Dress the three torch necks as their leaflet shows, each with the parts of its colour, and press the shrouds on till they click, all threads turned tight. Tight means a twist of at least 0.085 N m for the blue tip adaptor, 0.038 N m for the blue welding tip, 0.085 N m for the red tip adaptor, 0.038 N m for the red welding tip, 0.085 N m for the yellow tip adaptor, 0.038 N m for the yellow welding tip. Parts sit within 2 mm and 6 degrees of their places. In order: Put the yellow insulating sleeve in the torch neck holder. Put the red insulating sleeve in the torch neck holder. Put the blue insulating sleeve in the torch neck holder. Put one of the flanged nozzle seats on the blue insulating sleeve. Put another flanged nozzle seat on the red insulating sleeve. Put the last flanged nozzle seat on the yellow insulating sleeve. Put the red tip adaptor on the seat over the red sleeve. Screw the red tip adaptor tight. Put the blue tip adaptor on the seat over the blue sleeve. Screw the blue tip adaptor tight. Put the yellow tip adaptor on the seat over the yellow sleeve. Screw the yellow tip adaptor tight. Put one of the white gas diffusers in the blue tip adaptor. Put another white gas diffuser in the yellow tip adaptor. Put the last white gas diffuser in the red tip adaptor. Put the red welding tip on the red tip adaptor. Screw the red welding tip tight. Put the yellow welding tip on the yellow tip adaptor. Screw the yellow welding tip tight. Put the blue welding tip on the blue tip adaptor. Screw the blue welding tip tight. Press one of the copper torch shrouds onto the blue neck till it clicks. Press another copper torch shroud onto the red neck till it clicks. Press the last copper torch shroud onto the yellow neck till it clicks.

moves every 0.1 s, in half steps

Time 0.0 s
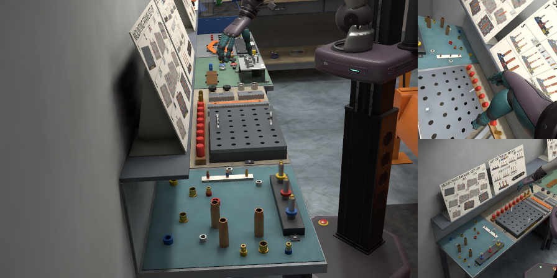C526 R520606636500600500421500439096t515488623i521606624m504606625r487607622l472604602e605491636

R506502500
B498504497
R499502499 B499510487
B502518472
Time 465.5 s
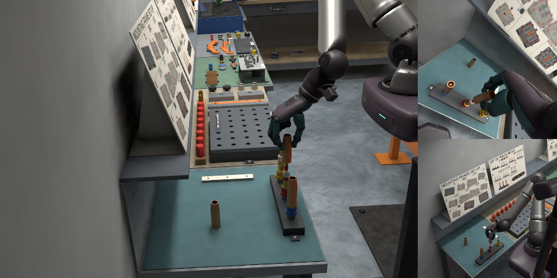C526 R545632511502600501400502499018t514529624i525561626m506562625r490543556l478541551e581515572

R503538500
R503546500
R503548500e450562514
R503548500t504516496i497490497m500495498e452564513
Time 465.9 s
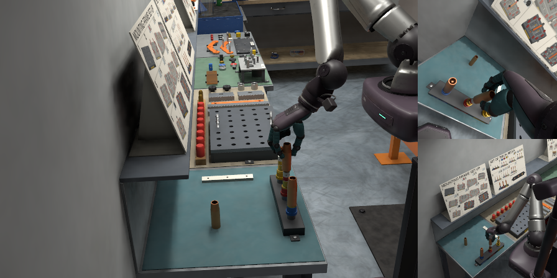C526 R545640511502600501400502499018t514529624i525561626m506562625r490543556l478541551e574523574

R501548501e456562512
R503546500e460558508
R503542500e466552505
R503534500e472544505
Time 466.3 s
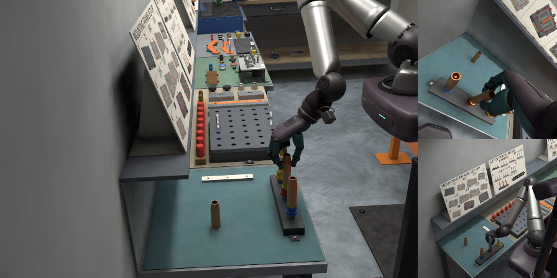C526 R545648511502600501400502500018t516530625i524562626m506562625r490543556l478541551e567533576

R503526500e479534504
R503520500
hold
Rt501515495i498488496
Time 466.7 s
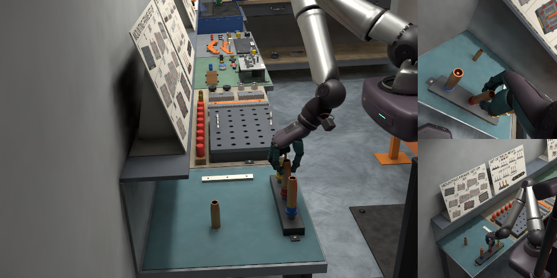C526 R545652511501600501400501499018t516530625i524562626m506562625r490543556l478541551e564538576

R501502501
hold
hold
hold
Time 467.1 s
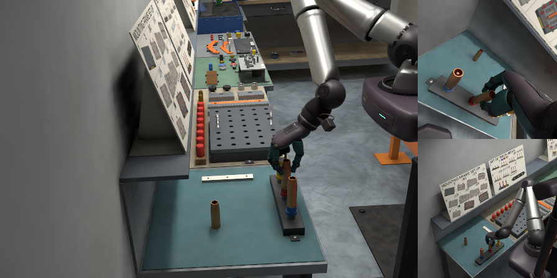C526 R545652511501600501400501499018t515529624i523562626m506562625r490543556l478541551e564538576

R503504500t503523493i498485495m500492497r500500501
R503506500t504531488i497481493m500488495
R503510500
R503512503
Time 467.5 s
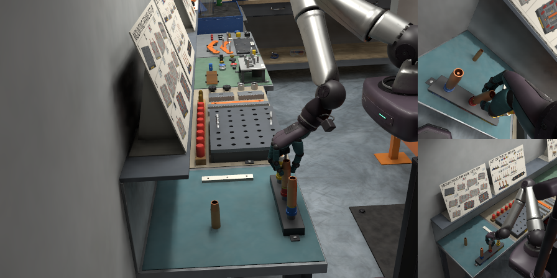C526 R545652511501600501400501499017t514530624i523561626m507562625r490543556l478541551e563539576

R503514503r500500499
R503514503
hold
hold
R501506501
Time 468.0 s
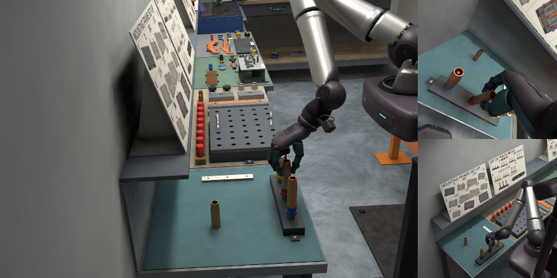C526 R545652511501600501400501499017t514530624i523561626m507561625r490543556l478541551e563539576

R503500500
R503496500
R503492500
hold
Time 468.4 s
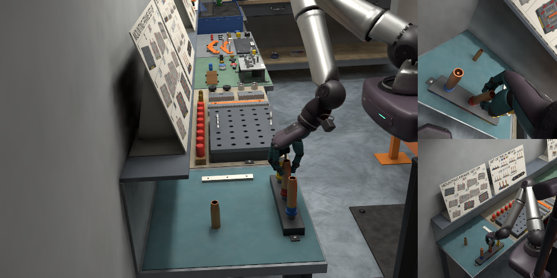C526 R545652511501600501400501500017t515530624i523561626m507562625r490543556l478541551e563538576

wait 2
Rt503524491i498486494m499491496
R501496501500498500500t501508498i499495499m500497499
R501498501t500499500i500501500m500501500
R501494501t500497500i500503500m500503500
R503474500t500495500i500505500m500505500
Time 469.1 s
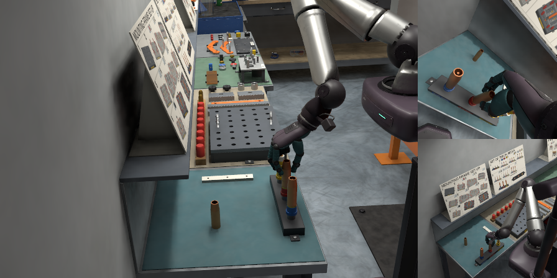C526 R545652511501600501400501499021t515527625i524563626m506563626r490543556l478541551e564538576

R503446500t500493499i500509499m500509499r500498504l500500503e540438495
R503414500500502500500t500495500i500507500m500506500r500499504l500499503e570400489
R499396499t500498500i500504500r500498507l501498506e594380480
R472410485t501501500l500499504e574400468
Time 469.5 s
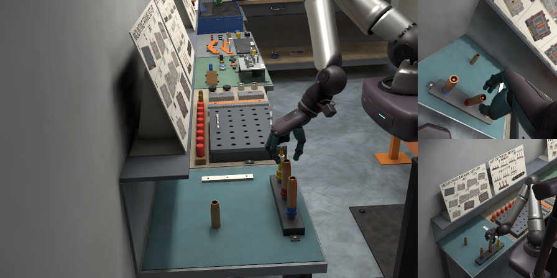C526 R545642511501600501400501499034t514522624i524571626m506571625r490542559l478541553e573524574

R443442469i500499500r500500504l500500503e529444464
R416490456r500500502l500500502e468504467
R404526451499498501500t500501500r500500502e429548471
R402552450e409574471
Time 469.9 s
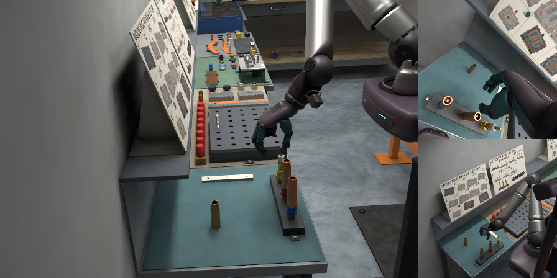C526 R535634507502600501400502500033t515523624i524570626m506571625r490541564l478540558e573520569

R402562450r500500502l501500501e409582468
R404564451e416584464
R404564451
R402562455498500504500l500500501
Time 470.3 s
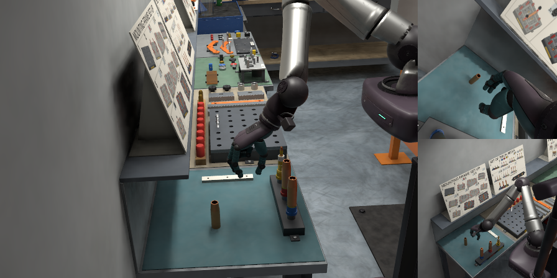C526 R516645497501600501400502499032t515523624i524570626m506571625r490541566l479540559e558533563

R403558460r500499500
R410548472e457562469
R420538485e468550475
R441532496e478540485
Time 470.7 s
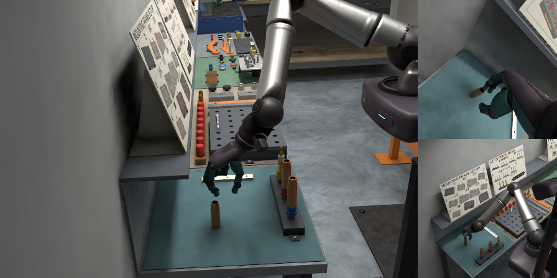C526 R500654492500600500400500499032t515523624i524570626m506571625r490540566l479539560e550544557

R460528499e483532491
R482520501
hold
hold
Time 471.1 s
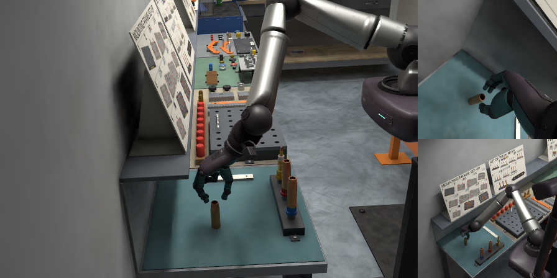C526 R495658492500600500400500499032t515523624i524570626m506571625r490540566l479539560e548548556

hold
hold
R503514500
R503530500
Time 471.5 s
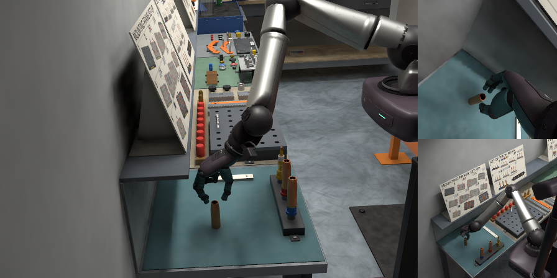C526 R495659491500600500400500499032t515523624i524570626m506571625r490540566l479539560e548548556

R503544500
R503548500
R503544500
R504534502
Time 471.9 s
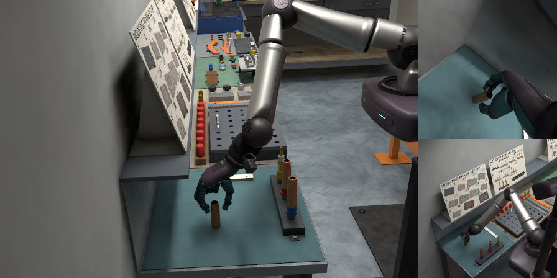C526 R495667491500600500400500499032t515523624i524570626m506571625r490540566l479539560e546554555

R503520503
R503510503
Re499510501
hold
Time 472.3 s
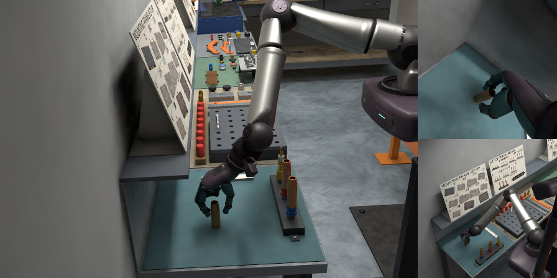C526 R495669491500600500400500499032t515523624i524570626m506571625r490540566l479539560e545556555

hold
hold
Rt500504500i500494500m500495500
hold
Rt500504500i500493500m500495500
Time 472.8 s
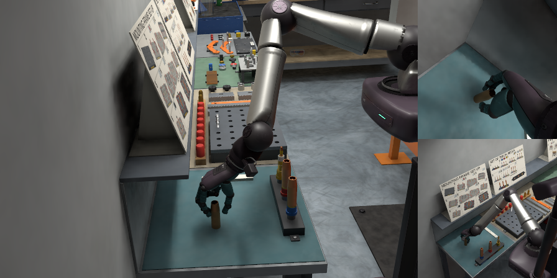C526 R495669491500600500400500499026t515526624i524566626m506567626r490540566l479539560e545557555

Rt500504500i500493499m500494499
Rt500504500i500493499
Rt500499500i500499500m500495500
Rt500503499i499498499m500499500
